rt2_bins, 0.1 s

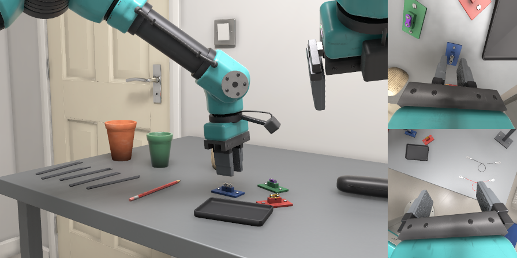R 577 -333 262, 59 36 -72, 62 -77 13, 94. L 771 72 60, 10 -2 -99, -97 -21 -9, 24. Camera 111 -589 294, 64 75 -16, 76 -65 0

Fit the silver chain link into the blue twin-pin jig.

0 128 128 128 128 128 128 0 125 128 139 126 114 128 167
